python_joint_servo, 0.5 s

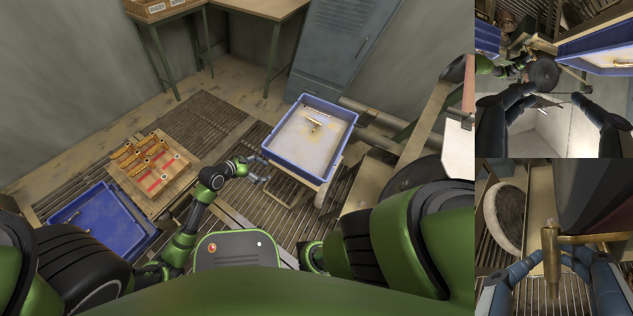R joints 96 0 97 55 -105 31, 196 -654 495, 49 -47 -73, -68 -74 2, 20, tips 0 -22 143, 12 16 146, -12 14 146. L joints -30 -9 125 28 -47 -128, 397 -145 693, -6 -94 -35, 100 -5 -3, 51, tips 0 35 145, 12 -34 146, -12 -33 147. Torso joints 292. Base. Head -4 58. Camera 100 -7 1284, 53 -4 -85, -7 -100 0
right.servo_j([1.680, -0.002, 1.691, 0.965, -1.839, 0.545])
right.gripper.move(0.020)
right.move_thumb(0.000, -0.022, 0.143)
right.move_index(0.012, 0.016, 0.146)
right.move_middle(-0.012, 0.014, 0.146)
left.servo_j([-0.531, -0.165, 2.186, 0.488, -0.821, -2.235])
left.gripper.move(0.051)
left.move_thumb(0.000, 0.035, 0.145)
left.move_index(0.012, -0.034, 0.146)
left.move_middle(-0.012, -0.033, 0.147)
torso.move(0.292)
base.move(0.000, 0.000, 0.000)
head.move(-0.070, 1.012)

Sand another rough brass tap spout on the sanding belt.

right.servo_j([1.681, -0.003, 1.706, 0.967, -1.845, 0.551])
right.gripper.move(0.005)
right.move_thumb(0.000, 0.006, 0.132)
right.move_index(0.012, -0.009, 0.134)
right.move_middle(-0.012, -0.013, 0.132)
left.servo_j([-0.531, -0.166, 2.186, 0.489, -0.820, -2.236])
left.gripper.move(0.052)
left.move_middle(-0.012, -0.034, 0.147)
head.move(-0.071, 1.012)
